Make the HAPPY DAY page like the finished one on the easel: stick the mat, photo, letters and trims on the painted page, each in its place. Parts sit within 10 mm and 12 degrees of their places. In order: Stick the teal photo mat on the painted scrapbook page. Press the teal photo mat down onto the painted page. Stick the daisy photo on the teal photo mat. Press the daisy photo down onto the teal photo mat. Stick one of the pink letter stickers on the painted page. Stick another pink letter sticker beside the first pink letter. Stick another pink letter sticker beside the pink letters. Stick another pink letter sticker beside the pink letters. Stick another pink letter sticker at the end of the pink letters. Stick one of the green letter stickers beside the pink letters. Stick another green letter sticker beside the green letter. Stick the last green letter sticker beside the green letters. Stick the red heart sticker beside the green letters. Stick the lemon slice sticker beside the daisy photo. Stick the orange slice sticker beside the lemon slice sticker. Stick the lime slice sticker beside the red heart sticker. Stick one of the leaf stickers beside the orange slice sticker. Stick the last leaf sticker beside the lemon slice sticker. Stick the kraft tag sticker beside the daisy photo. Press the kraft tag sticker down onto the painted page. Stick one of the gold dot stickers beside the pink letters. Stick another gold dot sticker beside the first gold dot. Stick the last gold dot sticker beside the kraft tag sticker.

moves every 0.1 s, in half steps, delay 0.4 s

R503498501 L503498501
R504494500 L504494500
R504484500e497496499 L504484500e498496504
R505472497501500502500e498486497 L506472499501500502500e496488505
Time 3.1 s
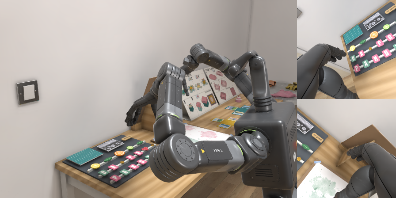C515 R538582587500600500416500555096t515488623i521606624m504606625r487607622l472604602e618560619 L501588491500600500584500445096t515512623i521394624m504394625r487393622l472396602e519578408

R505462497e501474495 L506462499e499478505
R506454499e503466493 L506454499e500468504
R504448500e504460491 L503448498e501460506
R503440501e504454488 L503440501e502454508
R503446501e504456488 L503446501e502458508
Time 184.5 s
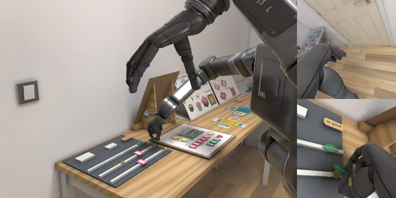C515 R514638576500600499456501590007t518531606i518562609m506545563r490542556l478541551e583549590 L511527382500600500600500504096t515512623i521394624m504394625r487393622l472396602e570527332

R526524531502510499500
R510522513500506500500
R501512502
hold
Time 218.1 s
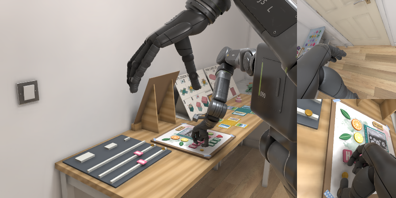C515 R561639559505599490454511588017t517525607i517569607m506543574r490541566l478539560e601542595 L511526382500600500600500504096t515512623i521394624m504394625r487393622l472396602e570527332

R392500523507500503500
R395502524507500503500
R397504523505500504500
R401506523505500504500
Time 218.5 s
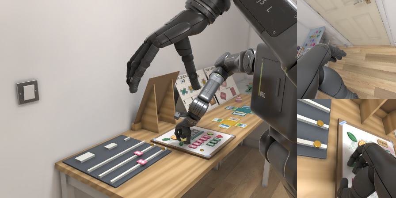C515 R540639564504600494454507588017t517525607i517569607m506543574r490540566l478539560e598552593 L511527382500600500600500504096t515512623i521394624m504394625r487393622l472396602e570527332

R422516517505500504500
R445524513
R474524507504500502500
R490516503
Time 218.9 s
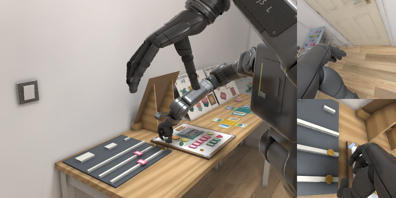C515 R516640569502600497454503589017t517525607i517569607m506543574r490540566l478539560e591564588 L511527382500600500600500504096t515512623i521394624m504394625r487393622l472396602e570527332

R500508500
hold
hold
hold
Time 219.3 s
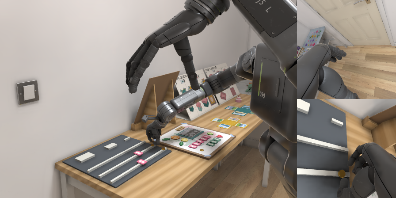C515 R509644571501600499454501589017t517525607i517569607m506543574r490540566l478539560e587570584 L511527382500600500600500504096t515512623i521394624m504394625r487393622l472396602e570527332

hold
hold
R503498501
R504498500
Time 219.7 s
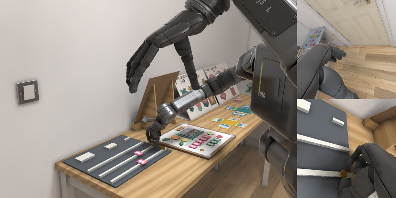C515 R509645571501600500454501589017t517525607i517569607m506543574r490540566l478539560e587571584 L511527382500600500600500504096t515512623i521394624m504394625r487393622l472396602e570527332

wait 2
R500498500
hold
R499502498t501505499i501495500
R501508497
R502508496
Rt500502500i500495500
R502500499i500495500
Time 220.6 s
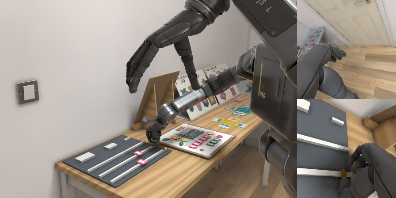C515 R509645571501600500454501589015t517526607i517568607m506543574r490540566l478539560e587570584 L511527382500600500600500504096t515512623i521394624m504394625r487393622l472396602e570527332

Rt500501500
Rt500503500i500495500
Rt500504500i500495500
Rt500504500i500500501
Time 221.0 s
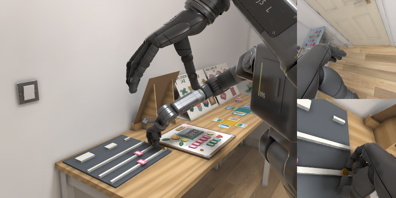C515 R509646571500600500454501589008t517530606i518563608m506543574r490540566l478539560e587571583 L511527382500600500600500504096t515512623i521394624m504394625r487393622l472396602e570527332

Rt500501499i500498499
Rt501503497i501496497m500500498r500500498l501500498
R500500500t501504497i501494496m500500497r500500497
Rm500500497l501500497
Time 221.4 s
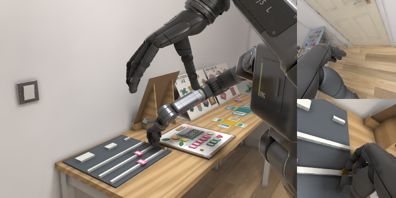C515 R509646571500600500454501589005t517532607i518560609m506543574r490540566l478539560e587571584 L511527382500600500600500504096t515512623i521394624m504394625r487393622l472396602e570527332

Ri501494497m500500497r500500497
Rm500500497r500500497l501500497
Rm500500497
R500496500m500500497r499500497l500500498
R500488500m500500497r499500497l500500498
R507476500
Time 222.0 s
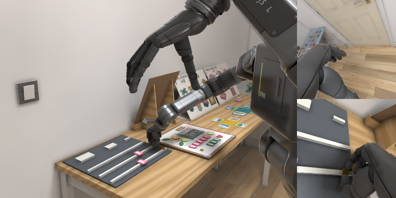C515 R509646571501600500454501589005t518532607i518560608m506543570r491540562l479539557e587571583 L511527382500600500600500504096t515512623i521394624m504394625r487393622l472396602e570527332

R521462499m500500497r500501498l500501498
R548460499
R581468498e538434535
R606480497m500501499r500501499l500501499
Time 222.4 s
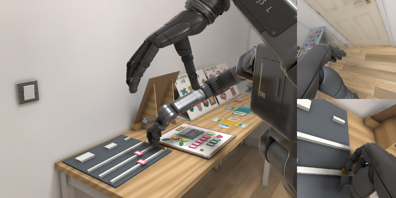C515 R509645571500600500454501589005t518532607i518560608m506544566r490540559l479539554e587570584 L511527382500600500600500504096t515512623i521394624m504394625r487393622l472396602e570527332

R615490496
R616496495
R617498496t499504497m500501499r500501499l500501499
R617498496
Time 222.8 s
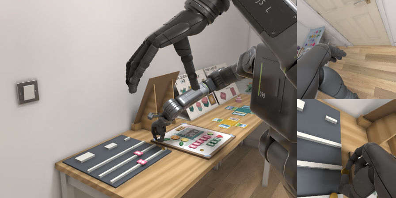C515 R523638571500600500454500589005t518532607i518560608m506544564r490541557l479541552e594559590 L511527382500600500600500504096t515512623i521394624m504394625r487393622l472396602e570527332

R617500496
R615502496r499501499
R615504496
R604510498
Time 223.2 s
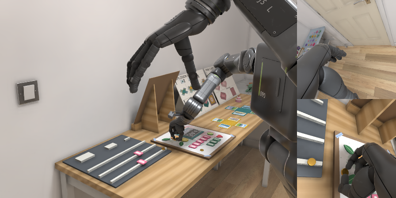C515 R543638570500600500454500589005t518532607i518560608m506545563r490542556l478542551e600543595 L511527382500600500600500504096t515512623i521394624m504394625r487393622l472396602e570527332

R582520497
R553526498
R525526499
R507520500
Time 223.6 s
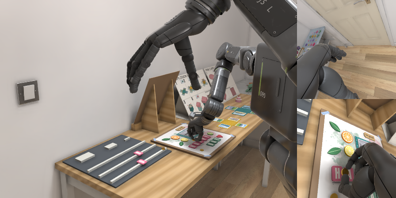C515 R566639569500600500454500589005t518532607i518560608m506545562r490542556l478542551e601534595 L511527382500600500600500504096t515512623i521394624m504394625r487393622l472396602e570527332

hold
hold
hold
hold
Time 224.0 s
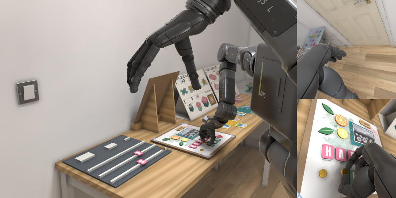C515 R575643569500600500454500589005t518532607i518560608m506545562r490543556l478542551e602537595 L511526382500600500600500504096t515512623i521394624m504394625r487393622l472396602e570527332

hold
R497498499
hold
R497498499
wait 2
R499512498
R498522497
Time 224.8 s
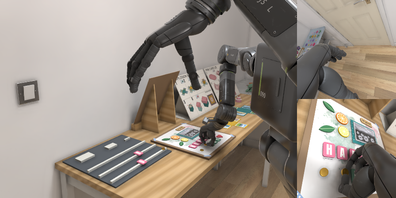C515 R575644569500600500454501589005t518532607i518560608m506545562r490543556l478542551e602537595 L511527382500600500600500504096t515512623i521394624m504394625r487393622l472396602e570527332

R498522497
R499510498
R499504498
hold
hold
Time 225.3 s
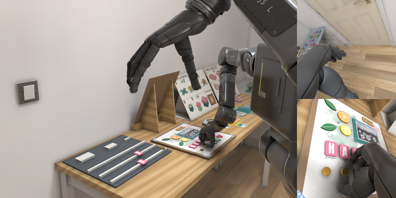C515 R575648569500600500454501589005t518532607i518560608m506545562r490543556l478542551e603541595 L511527382500600500600500504096t515512623i521394624m504394625r487393622l472396602e570527332

R499500498t500502499i501497499
R499496498t501500500i500499500
R499488498t500499500i500501500
R500482496497500499500t500498500i500502500
R507484484486500492500t500497500i500504500m500500501r500500501
R514490473478500487500t499493501i499508500m500499505r500497503l500499501
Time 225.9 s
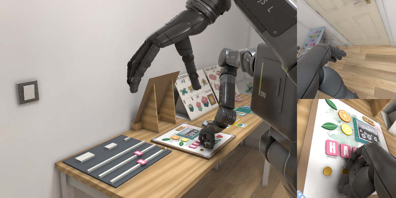C515 R575648569500600500454500589006t518532607i518560608m506545562r490543556l478542551e603541595 L511527382500600500600500504096t515512623i521394624m504394625r487393622l472396602e570527332

R511504477481500488500t499495501m500499506r500498506l501498505
R504516488t499497500m500500506r500499504l501497505
R501514497497500499500t500499499m500500506r500500507l501498506
R501508497m500500505l500500503
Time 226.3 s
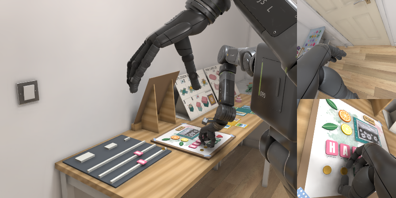C515 R576645566504600492454509588011t518529607i518564608m506545564r490542557l478542551e602536595 L511527382500600500600500505096t515512623i521394624m504394625r487393622l472396602e570527332

R501506497m500499504l500500503
R501504497r500500502
R501492497i499502502
R496478498i499502503m500500501l501500501
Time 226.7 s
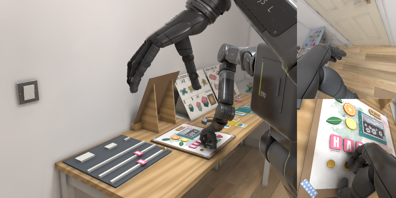C515 R577647565506599489454513588016t517525606i517567606m506544572r490540564l478539557e602536595 L511526382500600500600500504096t515512623i521394624m504394625r487393622l472396602e570527332

R476464498503500501500
R451458497504500502500i500499500
R421466494507500503500
R400480493505500501500
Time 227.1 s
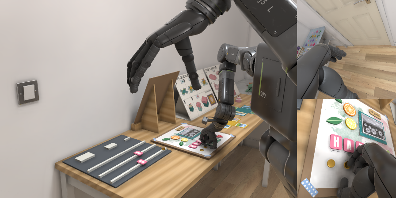C515 R577645564506599488454514588016t517525606i517569608m506543574r490540566l478539559e601535595 L511527382500600500600500504096t515512623i521394624m504394625r487393622l472396602e570527332

R387492492507500503500
R385498493507500503500
R387500492507500503500
R385500493505500504500
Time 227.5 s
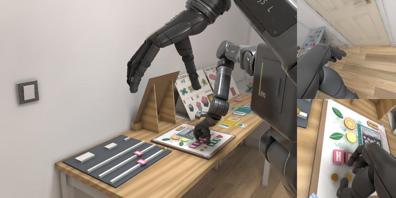C515 R560639563505600492454509588016t517525606i517568608m506543574r490540566l479539559e601536595 L511527382500600500600500504096t515512623i521394624m504394625r487393622l472396602e570527332

R390502492505500504500
R395506494507500503500e461580470
R416516493507500503500
R439524495505500504500
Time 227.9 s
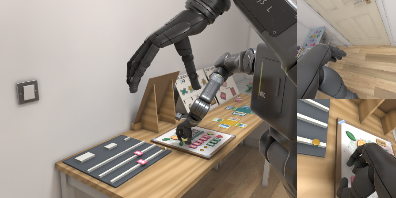C515 R541639562503600495454506589016t517525606i517568608m506543574r490540566l479539559e599553593 L511527382500600500600500504096t515512623i521394624m504394625r487393622l472396602e570527332

R470526497
R490518499
R500510500501500502500
hold
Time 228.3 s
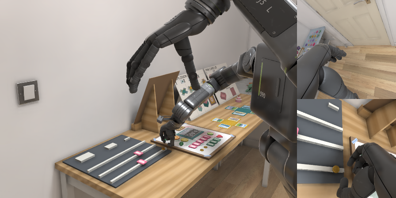C515 R522643561501600499454502589016t517525606i517568608m506543574r490540566l479539559e592567587 L511527382500600500600500504096t515512623i521394624m504394625r487393622l472396602e570527332

hold
hold
hold
hold
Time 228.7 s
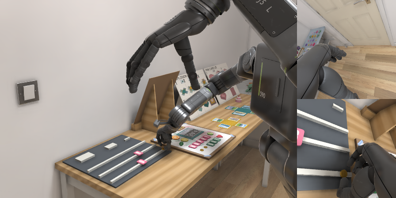C515 R522645561501600499454501589016t517525606i517568608m506543574r490540566l479539559e591569586 L511527382500600500600500504096t515512623i521394624m504394625r487393622l472396602e570527332

R503498501
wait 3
R501504497t500505500i501494499
R501510497
Ri501495500
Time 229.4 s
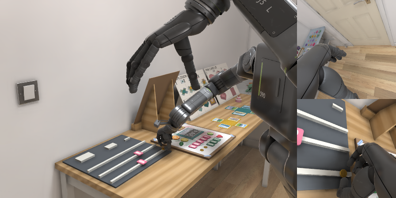C515 R522645561501600499454501589016t517525606i517568608m506543574r490540566l479539559e591569586 L511527382500600500600500504096t515512623i521394624m504394625r487393622l472396602e570527332

R501502497t500502500i500495500
Ri500495500
Rt500502500i500495500
Rt500503500i500497500
Rt500504500i500500499
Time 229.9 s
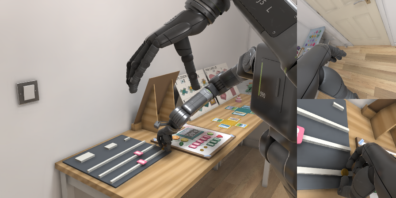C515 R522646561501600499454501589009t517530606i518563608m506543574r490540566l479539559e591570585 L511527382500600500600500504096t515512623i521394624m504394625r487393622l472396602e570527332

R502500499t500501500i500499499
Rt501501499i501496498m500500499r500500499l500500499
Rt501503497i501493497m500500497r500500497l500500497
Rt501504497
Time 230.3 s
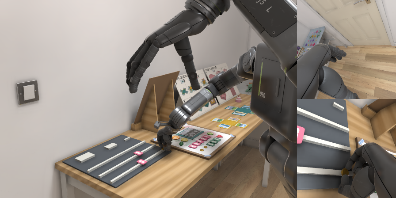C515 R522646561501600499454501589005t517532607i518560608m506543574r490540566l479539559e591570585 L511527382500600500600500504096t515512623i521394624m504394625r487393622l472396602e570527332

Rm500500497r500500497
Rm500500497r500500497l501501498
Rm500500497l501501498
Rm500500497r500500497l501501498
R500492500m500500497r500500497l500500498
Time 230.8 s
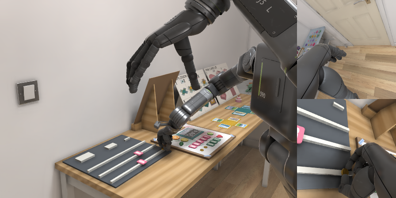C515 R522646561501600499454501589005t518532606i518560608m506544571r490540563l479539557e591570585 L511527382500600500600500504096t515512623i521394624m504394625r487393622l472396602e570527332

R501482502
R507468515m500500497r500501497l500500498
R514460531
R529464562
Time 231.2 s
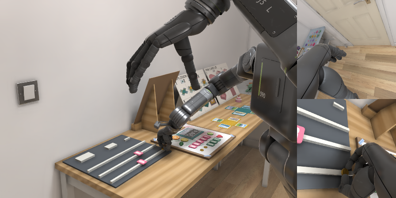C515 R522646561501600499454501589005t518532606i518560608m506544568r490540560l479540554e591570585 L511527382500600500600500504096t515512623i521394624m504394625r487393622l472396602e570527332

R540476588m500501498r500501499l500501499
R549486604
R550492605
R550494605t499504497r500501499l500501499
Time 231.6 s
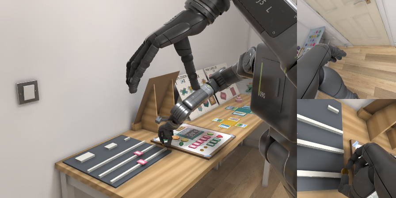C515 R526640569501600500454501589005t518532606i518560608m506544565r490541557l479540552e594561589 L511527382500600500600500504096t515512623i521394624m504394625r487393622l472396602e570527332

R551496607
R549496608
R549498608
R550498605
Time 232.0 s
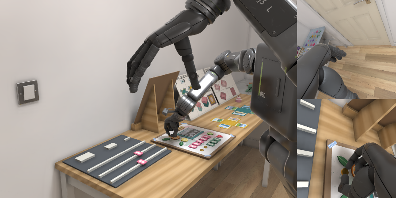C515 R534638587500600499454501589005t518532606i518560608m506545563r490542557l478541551e600540595 L511526382500600500600500504096t515512623i521394624m504394625r487393622l472396602e570527332

R550498605
R550498605
R549500604
R550504605
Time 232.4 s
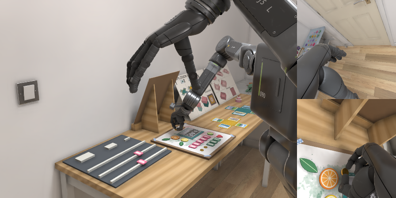C515 R544638609501600499454501589005t518532606i518560608m506545563r490542556l478542551e600526595 L511527382500600500600500504096t515512623i521394624m504394625r487393622l472396602e570527332

R549506604
R542514584
R530522561
R516526535
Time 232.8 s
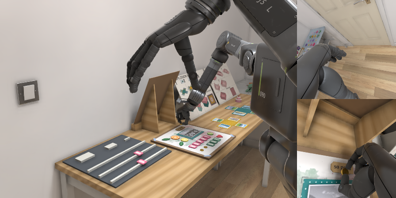C515 R554639630500600499454501589005t518532606i518560608m506545563r490542556l478542551e600522594 L511527382500600500600500504096t515512623i521394624m504394625r487393622l472396602e570527332

R506522513
R500512500
hold
hold
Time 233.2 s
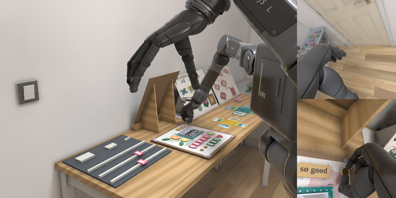C515 R561643644501600499454501589005t518532606i518560608m506545563r490542556l478542551e601528595 L511526383500600500600500504096t515512623i521394624m504394625r487393622l472396602e570527332

hold
hold
hold
hold
R498496497
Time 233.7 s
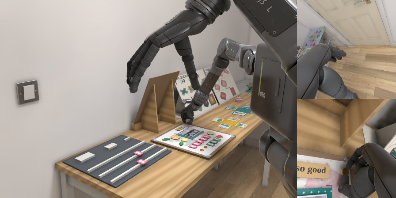C515 R561645644500600499454501589005t518532606i518560608m506545563r490542556l478542551e602530595 L511526383500600500600500504096t515512623i521394624m504394625r487393622l472396602e570527332

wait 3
R501508497
R501518495
R501518495
R501508497
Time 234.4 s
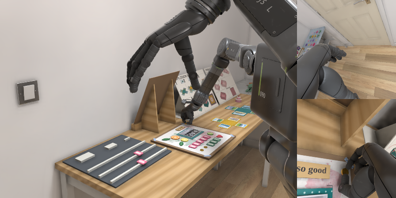C515 R561645644501600499454501589005t518532606i518560608m506545563r490542556l478542551e602530595 L511526382500600500600500504096t515512623i521394624m504394625r487393622l472396602e570527332

R500500500
hold
hold
hold
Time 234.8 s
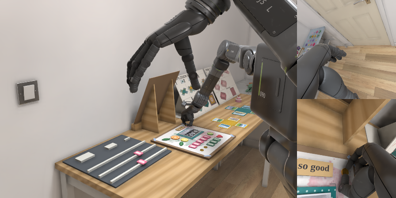C515 R561648643500600499454501589005t518532606i518560608m506545563r490542556l478542551e602532595 L511526382500600500600500504096t515512623i521394624m504394625r487393622l472396602e570527332

R500502500
hold
hold
R500500500t499502499i500497499
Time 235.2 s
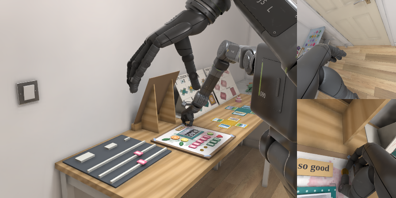C515 R561648643500600499454501589005t518532606i518560608m506545563r490542556l478542551e602533595 L511526382500600500600500504096t515512623i521394624m504394625r487393622l472396602e570527332

R500496500t500500499i500499500
R500490500t500499500i500501500
R501482495499500498500t500498500i500502500
R510480478490500495500t500497501i500503500
R518486461482500490500t499493501i499509500m500499505r500500503l500498504
R514502466484500493500t498489501i498513500m500500506r500499504l500499503
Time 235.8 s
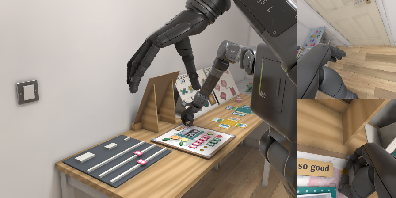C515 R561648643500600499454501589005t518532606i518560608m506545563r490542556l478542551e602532595 L511527382500600500600500504096t515512623i521394624m504394625r487393622l472396602e570527332

R506514482t499491501m500500506r500498507l501498506
R501514495t499494500m500500506
R501508497t500498499m500499505r500499504l500500503
Ri499504501l500500502
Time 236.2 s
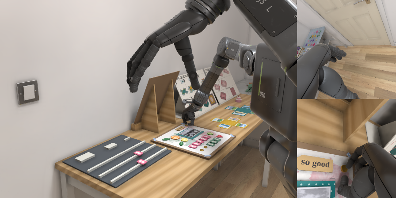C515 R563645639505600492454509588013t517527607i518566608m506544566r490542558l478541553e601527595 L511526382500600500600500504096t515512623i521394624m504394625r487393622l472396602e570527332

R501502497m500500502r500500502l500500502
R501490497i499505502
R502474496502502499500r500500502
R506448491
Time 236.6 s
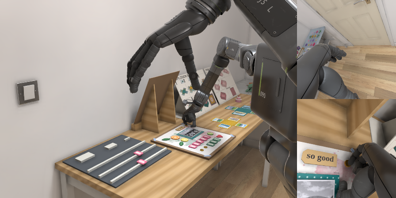C515 R563647638505599491454510588024t516519607i517572606m506543573r490540564l478540557e601529595 L511526382500600500600500504096t515512623i521394624m504394625r487393622l472396602e570527332

R515426482505504501500i500499500
R529412463507504503500
R544410445507506503500
R557420432505506504500
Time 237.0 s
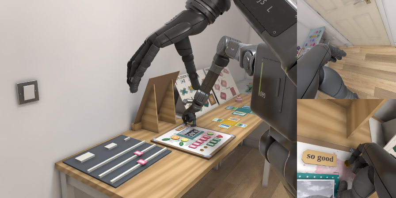C515 R564644637505599491455510589026t516519607i516576608m506544574r490540566l478540559e601524595 L511526383500600500600500504096t515512623i521394624m504394625r487393622l472396602e570527332

R565436425505506504500
R563456427504506502500
R557472432505506501500
R543486448
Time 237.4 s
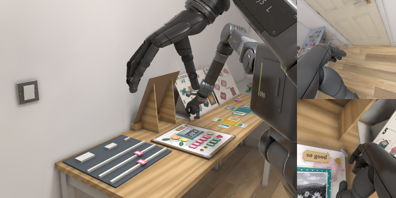C515 R570628630503600496458505590026t516519607i516575608m506544574r490540566l478540559e608506591 L511527382500600500600500505096t515512623i521394624m504394625r487393622l472396602e570527332

R528492462e528494492
R514498480500500500500e520500497
Re511502498
hold
